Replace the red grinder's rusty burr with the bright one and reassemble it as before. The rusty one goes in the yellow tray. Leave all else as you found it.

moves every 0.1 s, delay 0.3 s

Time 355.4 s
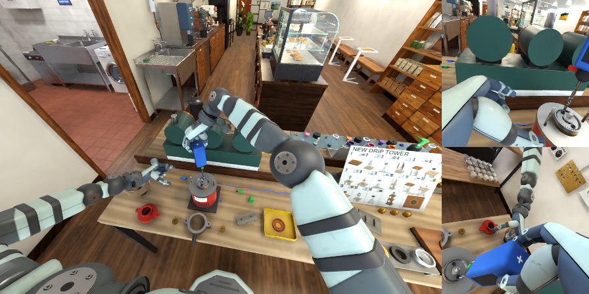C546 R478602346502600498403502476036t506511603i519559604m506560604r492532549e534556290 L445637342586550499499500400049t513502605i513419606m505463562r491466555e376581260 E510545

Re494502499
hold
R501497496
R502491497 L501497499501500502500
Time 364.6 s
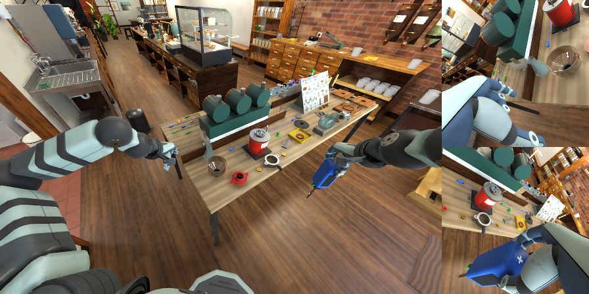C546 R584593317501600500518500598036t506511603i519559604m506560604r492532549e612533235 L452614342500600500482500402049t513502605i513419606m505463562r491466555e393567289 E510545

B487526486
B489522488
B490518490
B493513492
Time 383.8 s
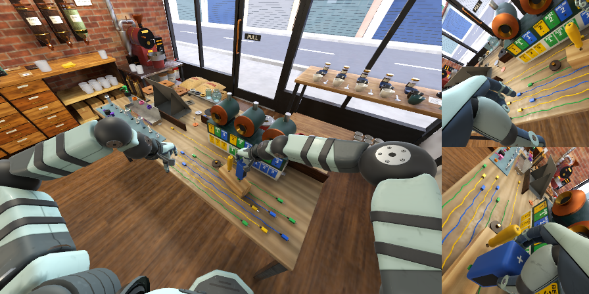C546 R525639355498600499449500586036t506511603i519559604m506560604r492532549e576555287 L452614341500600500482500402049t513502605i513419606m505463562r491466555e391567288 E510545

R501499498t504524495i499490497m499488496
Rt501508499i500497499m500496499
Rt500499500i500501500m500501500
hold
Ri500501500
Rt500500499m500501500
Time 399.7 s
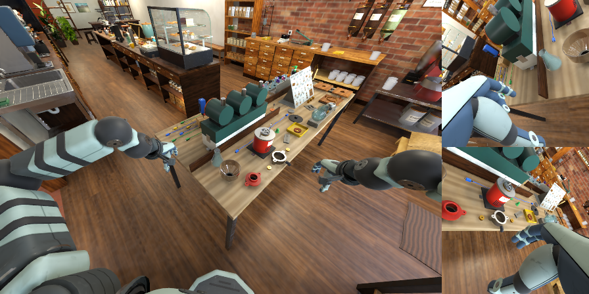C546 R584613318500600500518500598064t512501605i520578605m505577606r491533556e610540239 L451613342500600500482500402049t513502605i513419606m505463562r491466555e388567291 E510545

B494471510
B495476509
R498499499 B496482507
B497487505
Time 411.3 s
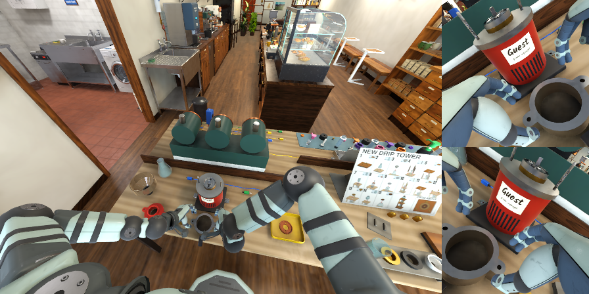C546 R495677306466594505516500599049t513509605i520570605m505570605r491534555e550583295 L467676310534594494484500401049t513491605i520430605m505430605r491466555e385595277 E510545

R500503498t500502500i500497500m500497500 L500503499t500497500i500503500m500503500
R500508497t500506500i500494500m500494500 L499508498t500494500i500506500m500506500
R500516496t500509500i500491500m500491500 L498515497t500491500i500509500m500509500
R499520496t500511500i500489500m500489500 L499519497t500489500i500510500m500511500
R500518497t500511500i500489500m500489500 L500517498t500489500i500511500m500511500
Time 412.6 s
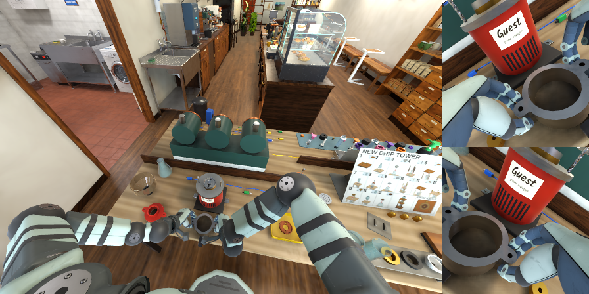C546 R495686305466594505516500599016t513524604i520554606m505552605r491534555e547588294 L466685310534594494484500401017t513476605i520446606m505448605r491466555e387599279 E510545

Rr500500498 Lt501483494i498511497m499508497r500500498
Rm499491496r500500498 Lt502481493i498512496r500500498
L501498499t502479493i498513496m500509497r500500498
R500495499r500500498 L501495499r500500498
R500490499 L501490499r500499498
R500482499 L501482499
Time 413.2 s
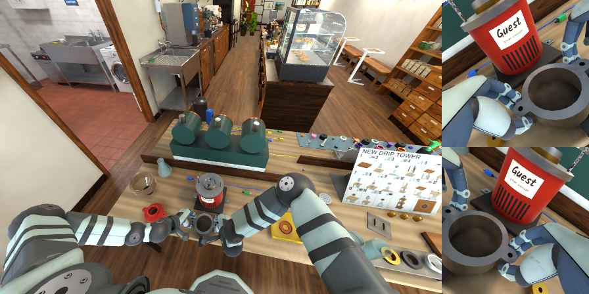C546 R495686305466594506516500599015t513525604i521553605m505551605r491534551e547588294 L466685310534594494484500401015t513475604i520447606m505449605r491466551e387599279 E510545

R501475499r500501498 L502475499
R501472500496500501500 L503472501496500500500m500508496r500499498
R501471502492500501500 L503471503492500501500
R501463504490500502500 L503462505490500501500
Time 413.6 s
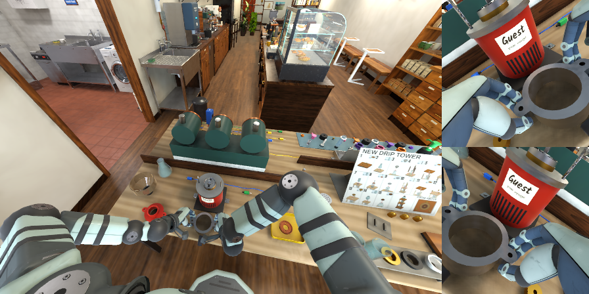C546 R495681304466594505516500599015t513525604i521553605m505551605r491534549e548587294 L466680309533594494484500401015t513475604i521447606m505449605r491465549e386597278 E510545

R501453504490500502500 L503453506489501502500e503476510
R501446504489499503500 L502446506488501502500e506473513
R501445504489499503500 L501445506488500503500e509473517
R502446509490500502500e516475493 L502446511490499503500e511472518
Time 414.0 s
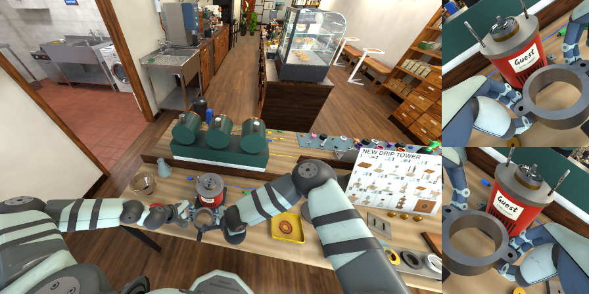C546 R495668306465593495517511598014t513525604i521553605m505551604r491535547e553577295 L467666311532593485484489402015t513476604i521447606m505449605r491464547e384589279 E510545

R504449514493500501500e521467488 L504449517493500502500
R506456524501500500500 L506456526501501500500
R508464532510500499500 L508464533510501498500
R508474538515501497500t500520493m500493497r500501499 L509474539515501497500
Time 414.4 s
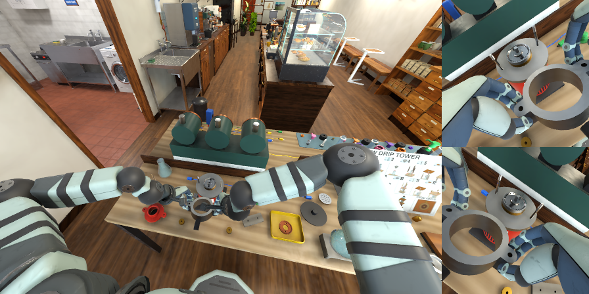C546 R496647309462591482517525595014t514525604i521553605m505550604r491535547e562561292 L467645314529591471484475405015t513475604i521447606m506449605r491464547e387579285 E510545

R509483540515502497500 L509483542515501497500
R509494539512501498500 L509494541512502498500
R508503536508501499500 L509503536508502498500
R507507526505501500500e502514505 L507507527505501499500
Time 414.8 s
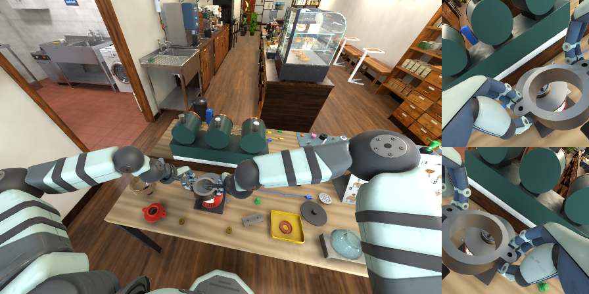C546 R499633323465593495518512598014t514525604i521553605m505550604r491536547e565549288 L470631329531593483482488402015t513475604i521447606m506449605r491464547e389572288 E510545

R504504515504500500500 L504505516503500499500
R502501505 L502501506
L501499499501500500500
L501498498501500500500
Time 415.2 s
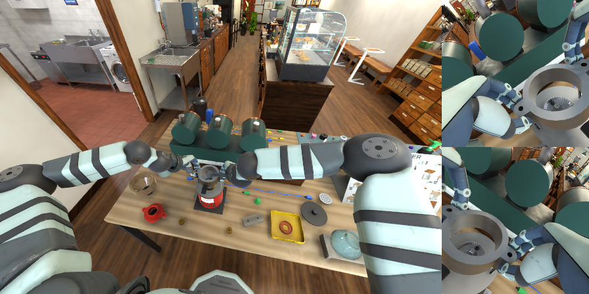C546 R502634337466594505520501598014t514525604i521553605m505550604r491536547e565551288 L473633343533594492480498402015t513475604i521447606m506449605r491464547e392574290 E510545

R501499498
hold
Rt499520493i497487496
L501499498
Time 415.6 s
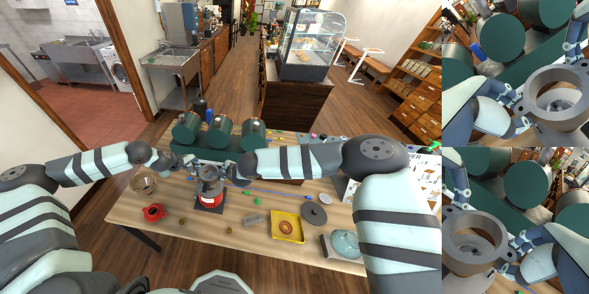C546 R502634338467594507520500598014t514525604i521553605m505550604r491536547e566552289 L473633344534594493481500402015t513475604i521447606m506449605r491464547e393574291 E510545

hold
hold
hold
hold
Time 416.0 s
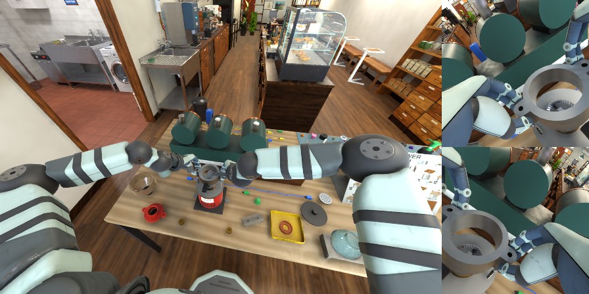C546 R502634338467594507520500598014t514525604i520553606m504550604r491536547e566553289 L473633344534594493481500402015t513475604i521447606m506449605r491464547e393574291 E510545

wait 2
R500501498 L500500498
R500503498501498500500 L500502498501499500500
R500504499 L500504497
R500503499501498501500 L500503497501499500500
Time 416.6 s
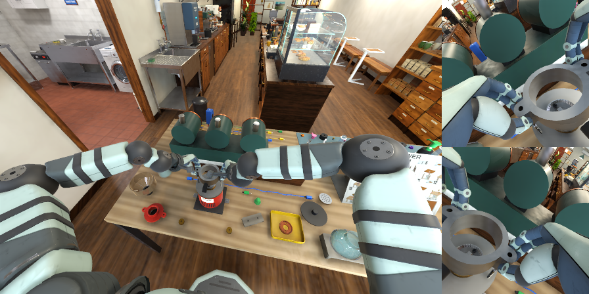C546 R502634338467594507520500598014t513525604i520553606m504550604r491536547e566552289 L473633344534594493481500402015t513475604i521447606m506449605r491464547e393574291 E510545

Rt498520493i498487495m501494498 L500501498
Lt503479492i497513495r500499500
hold
hold
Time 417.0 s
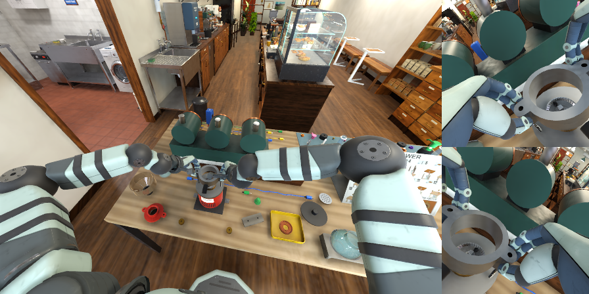C546 R502636338466594507518499598014t513525604i520553606m504550604r491536547e566554289 L473635344534594495482501402015t513475604i521447606m506449605r491464547e392575291 E510545

hold
R500499498 L501499498
L500500498501499500500
R500501498501499500500 L500501498
R500503498 L500503498
R500504498 L501504499
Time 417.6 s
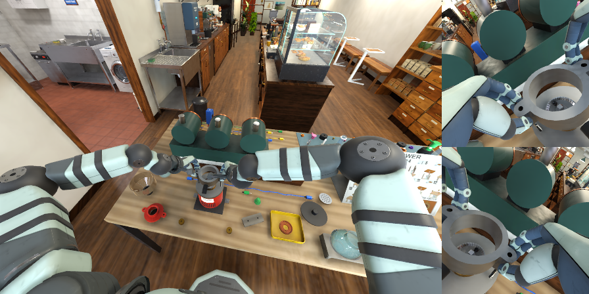C546 R502636338466594507518499598015t513525604i520553606m505551605r491536547e566554289 L473635344534594495482501402015t513476604i520447606m506449605r491464547e392575291 E510545

R500504498 L501505499
R501505498 L501505499
R501505498 L501505498
R501505499 L501505499
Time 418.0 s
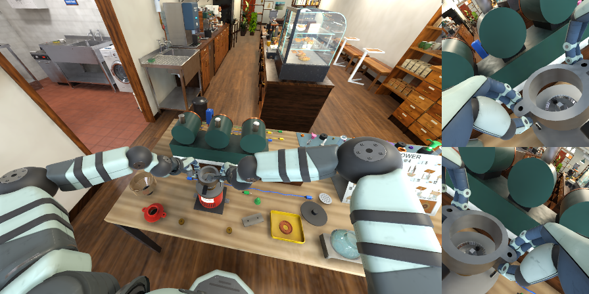C546 R502638338466594508517498598015t513525604i520553606m505551605r491536547e566555290 L473637344534594496483502401015t513476604i520447606m506449605r491464547e392576290 E510545

R500504499 L501505499
R500504498 L501505499
R501505498 L501504498
R501505498 L501504498
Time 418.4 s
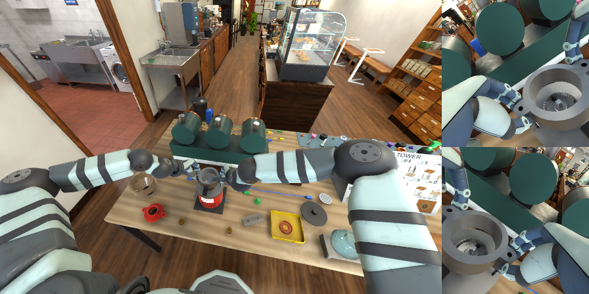C546 R502641338466594508517498598015t513525604i520553606m505551605r491536547e565556290 L473639344534594496483502401015t513476604i520447606m506449605r491464547e392577290 E510545

R501505498 L501505498
R500505498 L501505499
R500504498 L501505499
R500504498t497519493 L501505499
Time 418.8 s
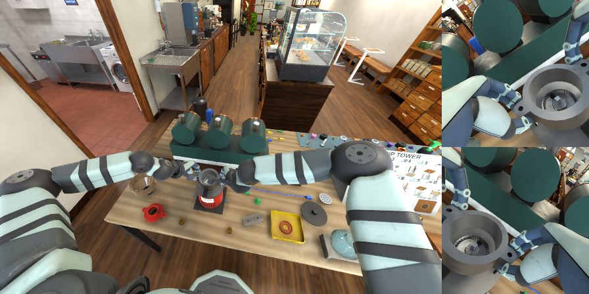C546 R502643338466594508517498598015t513525604i520553606m505551605r491536547e565558291 L473642343534594496483502401015t513476604i520447606m506449605r491464547e392578290 E510545

R500505498 L501505499
R501505499 L501504499
R501505499 L501504498
R501505499 L501505498
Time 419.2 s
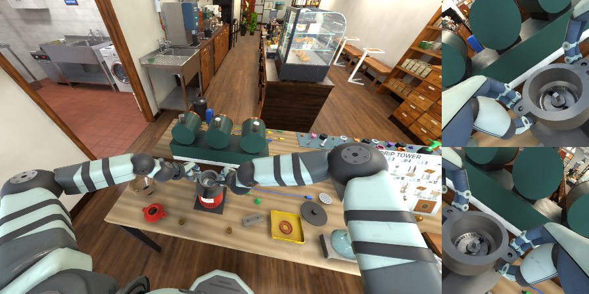C546 R501645338466594508517498598015t512525604i520553606m506551605r491536547e565560291 L473644343534594496483502401015t513476604i520447606m506449605r491464547e392579291 E510545

R501505498 L501505499
R501504498 L501505499
R501504498 L501504499
R501504498 L501504499
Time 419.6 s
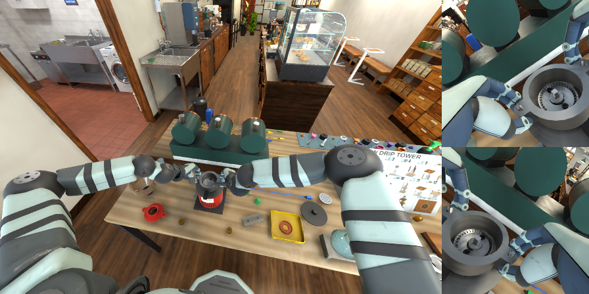C546 R501648338466594508517498598015t512525604i520553606m506551605r491536547e564561292 L473647343534594496483502401015t513476604i520447606m506449605r491464547e392580291 E510545

R501504498 L501504498
R501503498 L500503498
hold
hold
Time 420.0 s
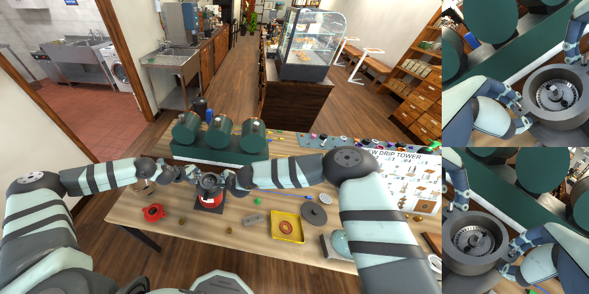C546 R501650338466594508517498598015t512525604i520553606m506551605r491536547e564563292 L473649343534594496483502401015t513476604i520447606m506449605r491464547e393581291 E510545

Rt499515496i499490497m499494498 L501500499t502484495i499509497m499506498
R500499499t500505499i500497499m500498499 L501499499t501495499i500503499m500502499
Rt500499500i500501500m500501500 Lt500501500i499500500m500499500
R501498499500500500500 L501498499i499500500
R501493499t499499500i500501500m500501500 L501493499t500501500i500499500m500499500
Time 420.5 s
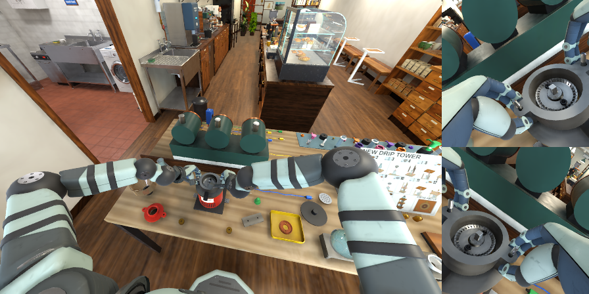C546 R501651338466594508517498598015t512525604i520553606m505551605r491536547e564564293 L473649344534594496483502401015t513476604i520447606m505449605r491464547e393581291 E510545

R501488498m500501500 L501488499i500499500m500499500
R501483498t500498500i500503500m500504500 L500482498t500502500i500497500m500497500
R501480498t500494500i500506500m500508500r500499502 L500479498t500506500i500494500m500492500r500501502
R501474499t500491500i500509500m500511500r500498505e504487496 L498476497t500509500i500491500m500489500r500502505e497494497
R504474498500499499500t500489500i500510500m500512500r500498506e507486495 L492478495500500502500t500510500i500489500m500488500r500502505
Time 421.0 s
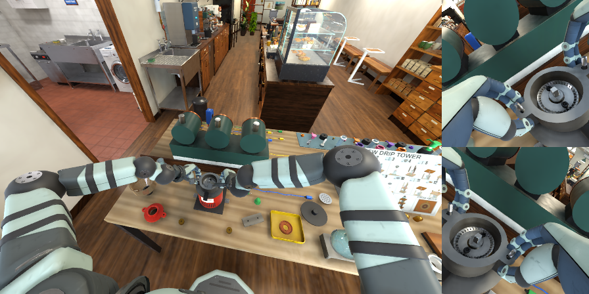C546 R502649338467594508517498598019t512522605i520555606m506553605r491536547e564562292 L473647343534594496483502401019t513478605i520445606m505448605r491464547e392580291 E510545

R517483498500496496500t501490500i500510500m500511500r500498505e516488493 L478491490500501504500t500511500i500489499m500488500r500501505
R532498497500492493500r500500504 L465508484501501506500t500511500i500489499m500488500r500501504
R539516496500489492500r500500503 L459521480501501508500t500511500i500489500m500489500
R539528496500489492500t500499500 L460525481501502508500t500511500i500489500m500489500r500500502
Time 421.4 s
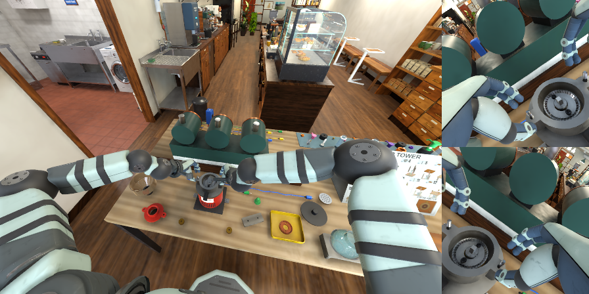C546 R502639338467594508517498599037t512514605i520564606m506564605r492534551e566556290 L471639343533594496483502401037t513486605i520436606m506437605r491466551e391577289 E510545

R539535497500489492500 L460528482501502508500t500511499i500489500m500489500
R538537497501489492500 L459530481501501508500m500492500
R537536497501489492500 L459529481501501508500t500504500i500496500m500495500
R537536496501490492500 L459529481501501508500
